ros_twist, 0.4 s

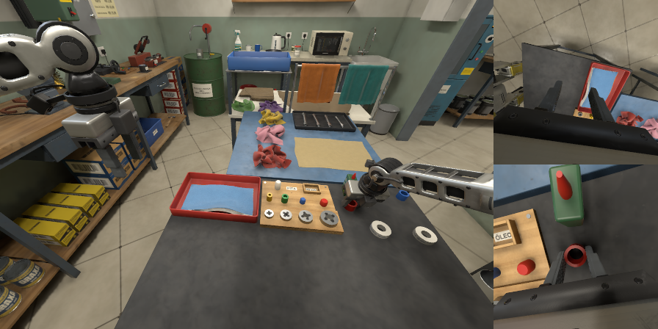R 550 -369 22, 27 -2 -96, -10 -99 -1, 36. L 437 253 298, 0 -1 -100, 99 -10 0, 50. Base. Head 0 39. Camera 126 0 545, 78 0 -63, 0 -100 0

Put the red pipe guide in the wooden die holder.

right_twist: {linear: {x: -0.001, y: 0.004, z: 0.039}, angular: {x: 0.00, y: 0.00, z: 0.00}}
right_gripper: {position: 0.001}
left_twist: {linear: {x: 0.000, y: 0.000, z: 0.000}, angular: {x: 0.00, y: 0.00, z: 0.00}}
left_gripper: {position: 0.050}
cmd_vel: {linear: {x: 0.000, y: 0.000}, angular: {z: 0.000}}
head: {pan: 0.00, tilt: 0.00}
